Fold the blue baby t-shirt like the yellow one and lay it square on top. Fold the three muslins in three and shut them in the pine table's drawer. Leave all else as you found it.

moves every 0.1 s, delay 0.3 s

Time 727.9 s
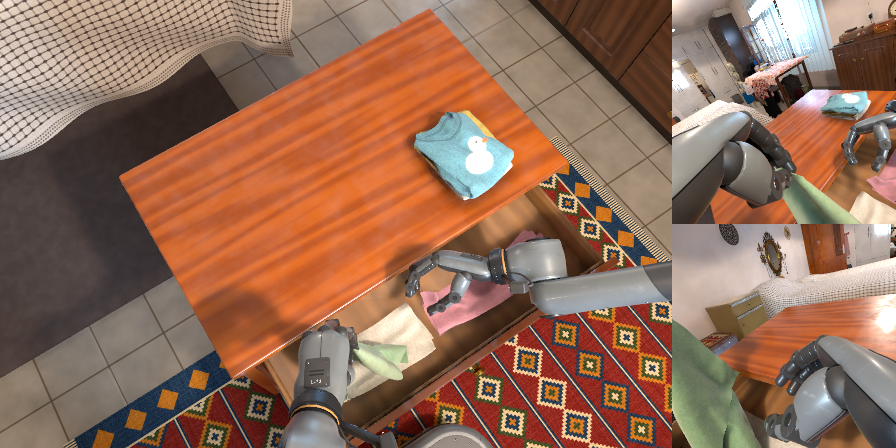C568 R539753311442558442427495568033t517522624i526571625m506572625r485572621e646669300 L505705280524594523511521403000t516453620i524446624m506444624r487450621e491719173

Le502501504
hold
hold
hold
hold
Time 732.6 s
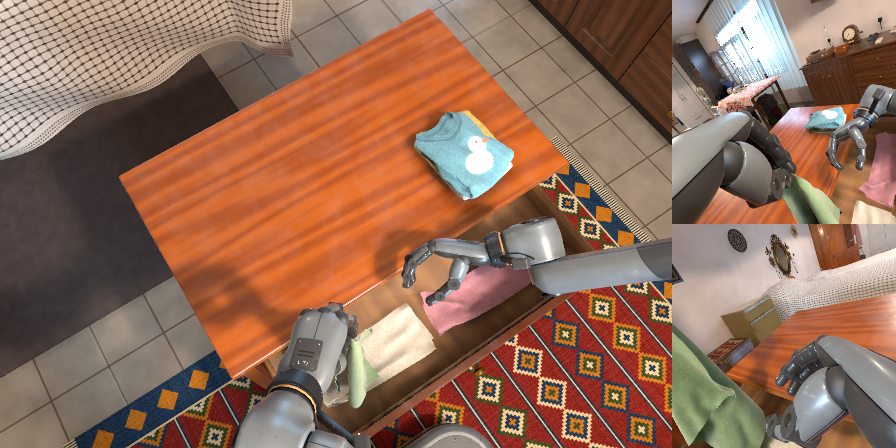C568 R537745313443549434423498564034t517521624i526571625m506572625r485572621e641663304 L503692283526594521486525404000t516453620i524446624m506443624r487450621e493719190

R499497501499498501500 L498496502501506500500
R499497501498499501500 L498497502501507500500
R498497501 L498497502501508500500
R498497501499500501500 L498498502500510500500
R499497501498499501500 L497498502501511500500
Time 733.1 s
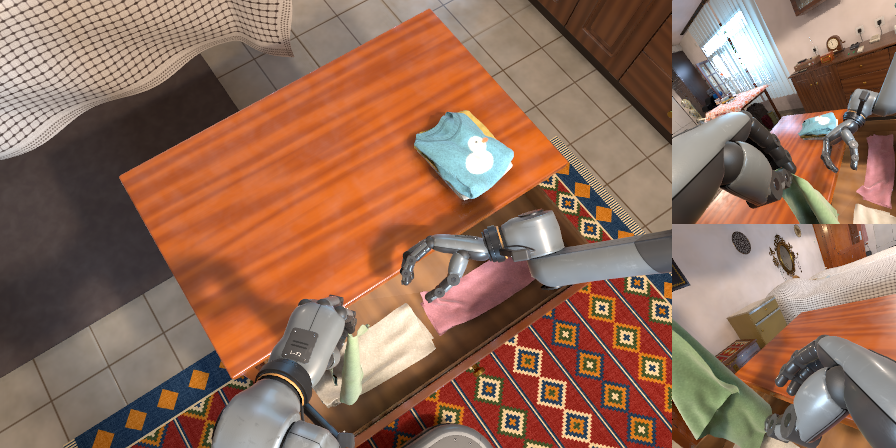C568 R536742314444546431421498562034t517521624i526571625m506572625r485572621e639662305 L502689284528594519476526406000t516453620i524446624m506443624r487450621e491717194

R498497501 L497498503501511500500e495495513
R497498500499499501500 L498497503501510500500
R498498500 L499497502501510500500
R498497500498500501500 L498498502501511500500e486491507
R497497500 L498498502501511500500e480489504
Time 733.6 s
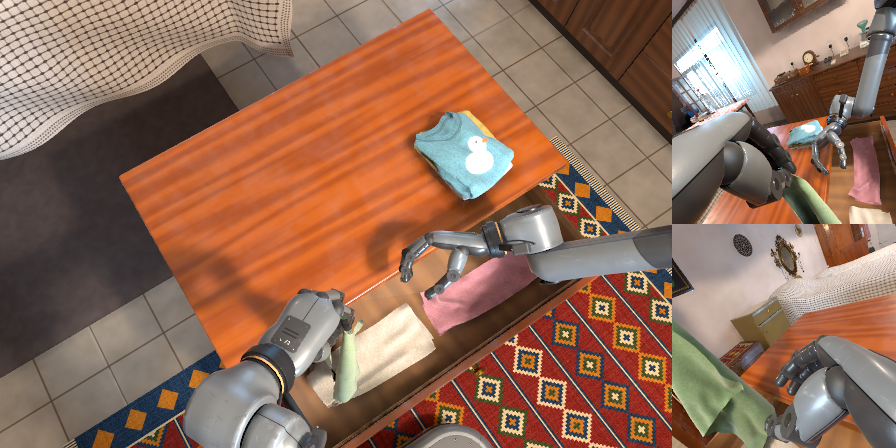C568 R535740315445543429421499561034t517521624i526571625m506572625r485572621e638661306 L501687285531594515459527413000t516453620i524446624m506443624r487450621e487715199

R496498500499499501500 L497498502501510500500
R496498499499499501500 L497499502501510500500e483488505
R497498499498499501500 L498499503501510500500e480486503
R496498499 L498498503501510500500
R496498499499499500500 L498498502501511500500
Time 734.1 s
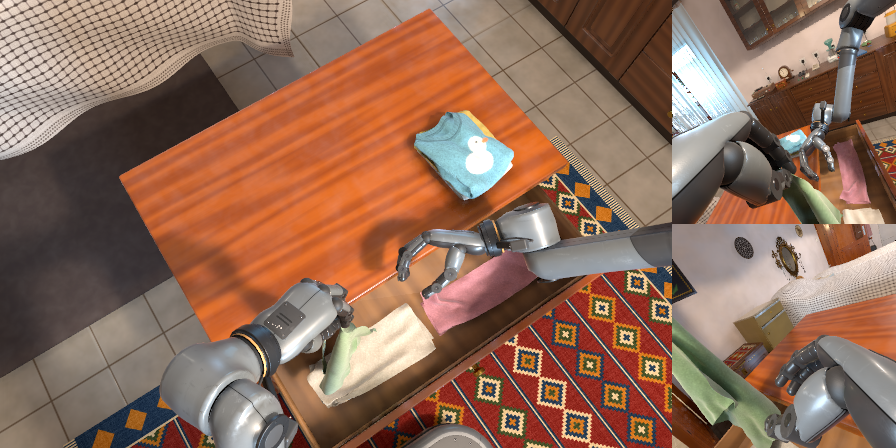C568 R534738315445541427420499560034t517521624i526571625m506572625r485572621e637661306 L500685286533594511443529423000t516453620i524446624m506443624r487450621e481710202

R496498499 L498499502501511500500e487488507
R496499499498500501500 L498500503501510500500e482485504
R495498499 L498500502501510500500
R496498499499499501500 L498499502501511500500e488486507
R496498498499499501500 L499499502501510500500i499517492e485483505
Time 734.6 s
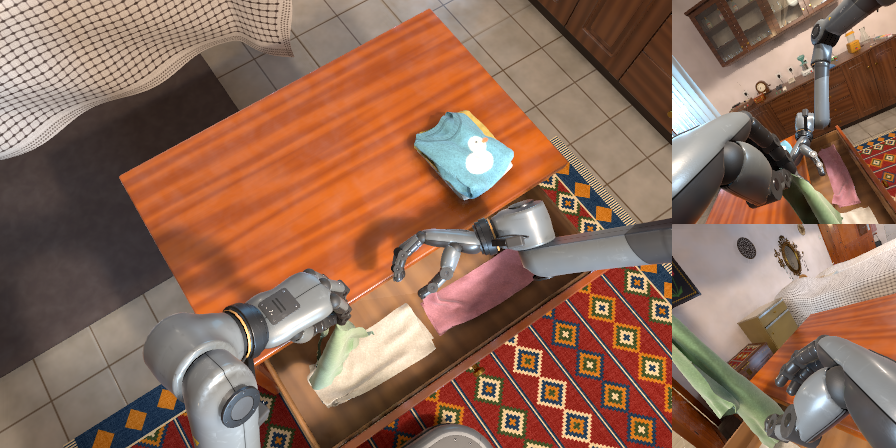C568 R532736314445538425419500559034t517521624i526571625m506572625r485572621e636661307 L499684288534594505428530437000t515453620i524446624m506443624r487450621e473704205

R496499498499499501500 L499500502501509500500
R496500498 L499501502501508500500e493489507
R497500499499500500500 L499501502500507500500
L499500501500505500500e492490503
R499500500 L500501500501503500500e491491500
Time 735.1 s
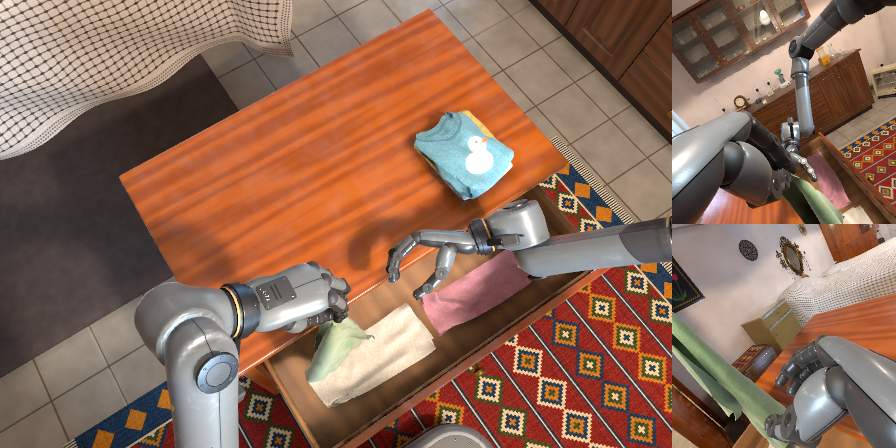C568 R529734313446535424418499558034t517521624i526571625m506572625r485572621e634661307 L498684289535594500417531453000t515453620i524446624m506443624r487450621e467697208

L500501500
hold
hold
R500502500
hold
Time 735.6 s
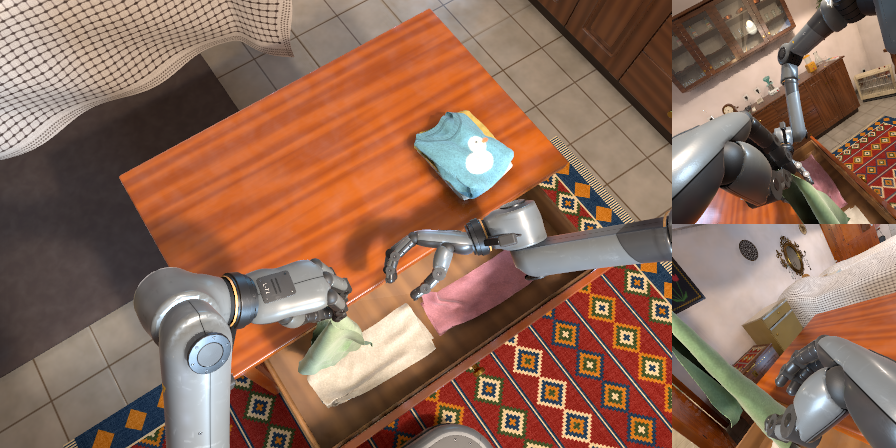C568 R528734313446535423418500558034t517521624i526571625m506572625r485572621e634662308 L498684289535594498414531460000t515453620i524446624m506443624r487450621e463694209

hold
hold
hold
L500501500500501500500
hold
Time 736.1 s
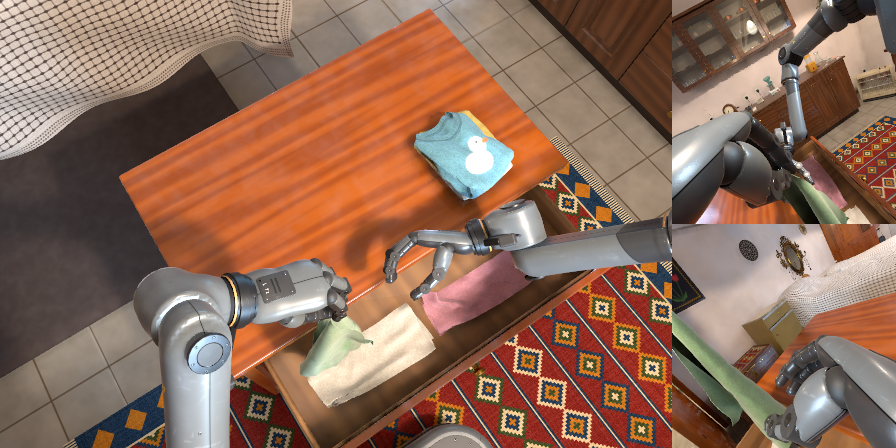C568 R528734313446535424418500558034t517521624i526571625m506572625r485572621e634662308 L498683289535594498414531460000t515453620i524446624m506443624r487450621e463694209

hold
R500501497499500501500
R499501494499501501500
R498501491500503500500
R497501488500504500500t500501500e508498497
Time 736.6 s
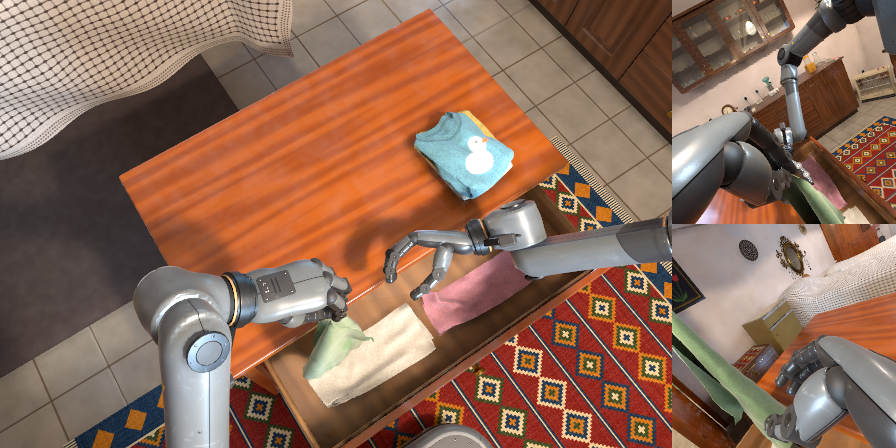C568 R528734313446535424418500558034t517521624i526571625m506572625r485572621e634662308 L498684289535594498413531461000t515453620i524446624m506443624r487450621e463693209

R496501484499505501500
R494501481499506501500
R493502481499507501500
R492501482499507501500i500499500m500499500r500499500
R491502482499507501500
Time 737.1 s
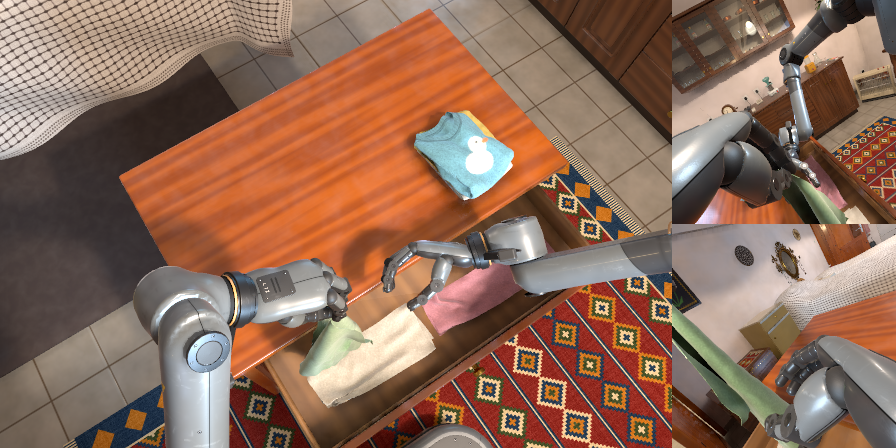C568 R527734308441533426422500563033t517522624i526571625m506572625r485572621e637663306 L498683289535594498413531461000t515453620i524446624m506443624r487450621e463693209

R489503483499506501500t500501500
R489504484498505501500
R488506486498504501500r500499500
R489507489499504501500
R491506491500503501500
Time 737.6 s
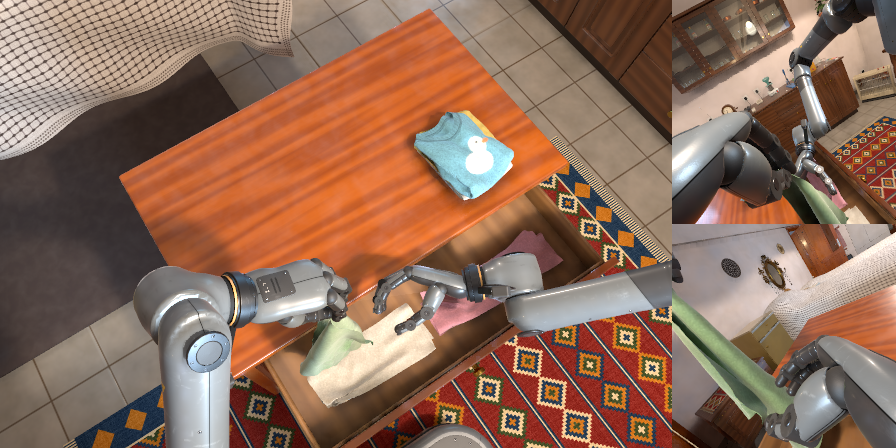C568 R521734298431530434430500572032t517523624i526571625m506571625r485571621e644672300 L498683289535594498413531461000t515453620i524446624m506443624r487450621e463693209

R494505494500502501500
R496504496
R498503499499501500500
hold
hold
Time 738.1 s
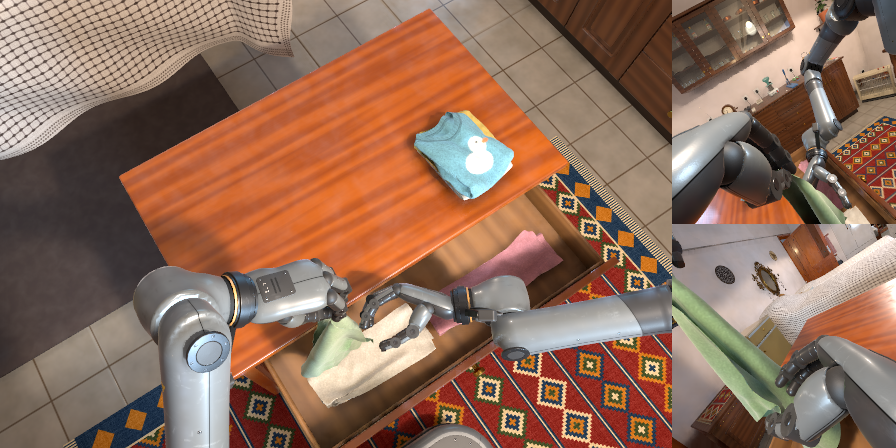C568 R516737292427527437435500576031t517523624i526570625m506571625r485570621e645685292 L498683289535594498413531461000t515453620i524446624m506443624r487450621e463693209

R501501500
Rt500502500i500498500m500498500r500499500
R499502498t500505499i500497499
R497502497t500502500i500497500m500498500r500498500
R497503496t500505499i500497499r500497500
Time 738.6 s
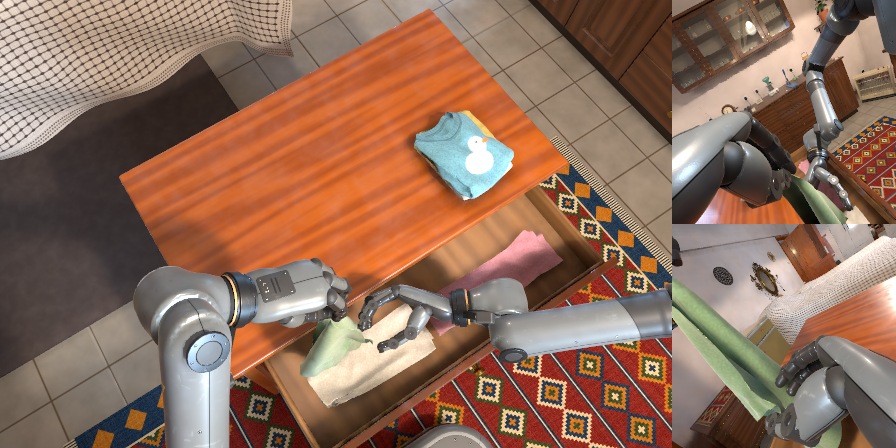C568 R515737292426527438436501576031t517523624i526570625m506571625r485570621e645686291 L498684289535594498413531461000t515453620i524446624m506443624r487450621e463693209

R496503496t501512497i499493499m500497499r500495500
R496503496t500503500i500497500m500496500
R497503496t500504500i500498500m500498500r500496500
R498502497t499495502i500501501r500498500
Rt500498500m500499500r500497500
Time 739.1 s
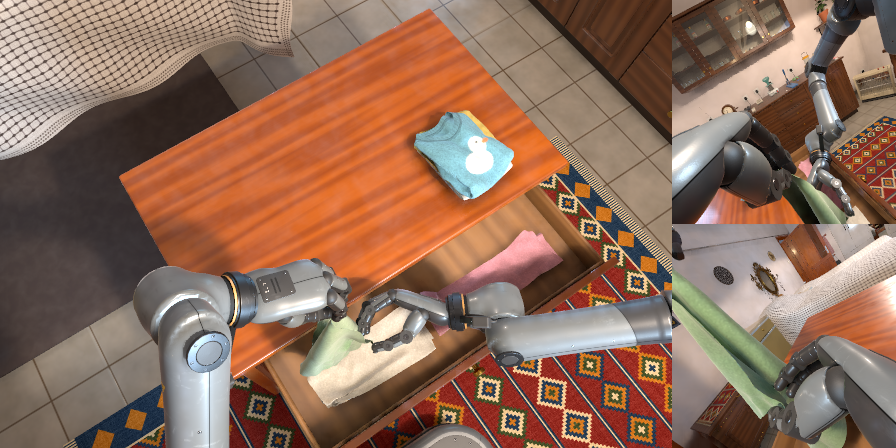C568 R514738290426527438436500576016t517533622i525564624m506567624r486566621e645689289 L498684289535594498413531461000t515453620i524446624m506443624r487450621e463693209

Rt501511497i499493499m500495499r500496500
R499501500t500501500i500498500m500498500r500499500
Rt500501501i500497500m500496500r500498500
Rt500499501i500499500m500499500r500497500
Rt501512496i499492498m500496499r500496500
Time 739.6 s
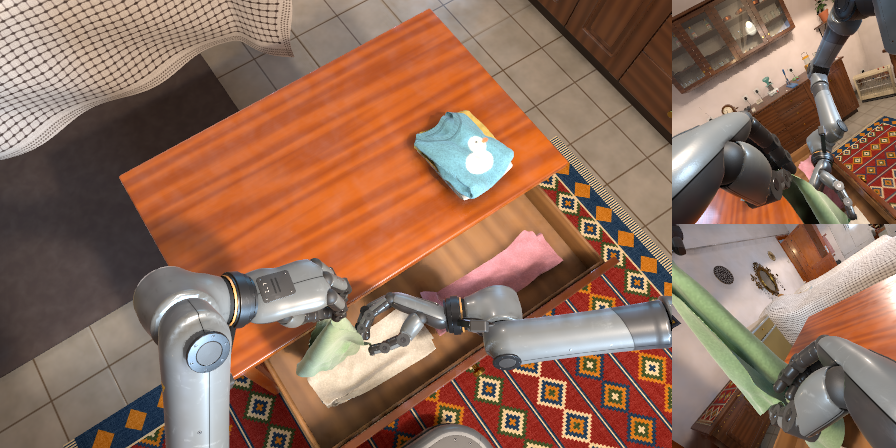C568 R513738289426527438436501576009t517536622i525560624m506563624r486561621e645691288 L498683289535594498413531461000t515453620i524446624m506443624r487450621e463693209

Rt503525489i499485494m500493497r500496500
Rt503527487i499484493m500491496
Rt503521490r500498500
Ri499486494
Rt504520490i499485494m500495499r500498500
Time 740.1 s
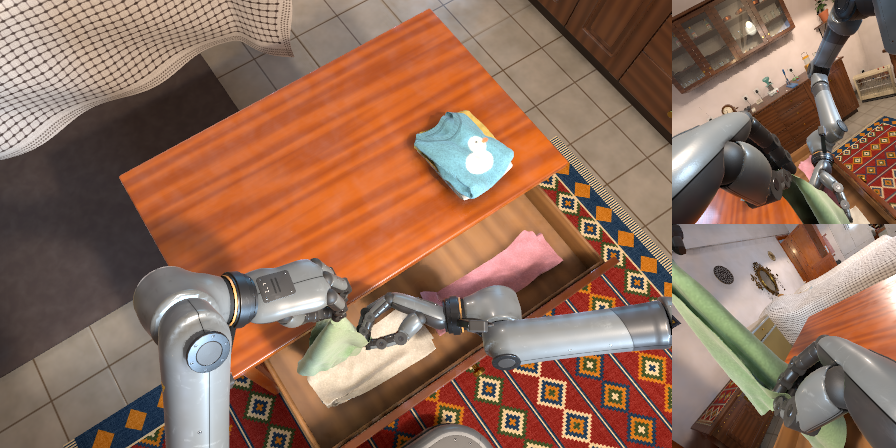C568 R513738289426527438436501576000t517544620i524555623m506557622r487556621e645692287 L498684289535594498413531461000t515453620i524446624m506443624r487450621e463693209

hold
Rt504521489i499484493m500494498r500498500
Ri499483493r500498500
Rm500494498
hold
